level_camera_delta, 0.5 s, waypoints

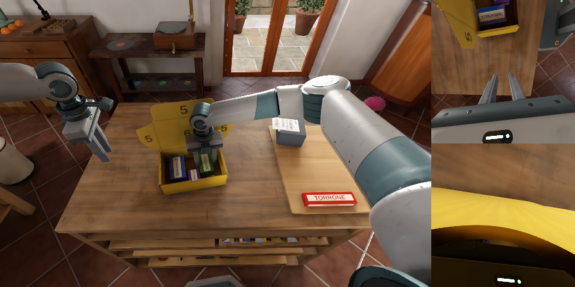R -39 667 467, 1 100 0, 98 -1 20, 54. L -353 497 388, 1 100 0, 19 -1 -98, 30. Base. Head -9 49. Camera 688, 0 75 66, 100 0 0

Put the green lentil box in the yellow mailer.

R502502500500500500513 L500500500500500500500 B500500500 E500500
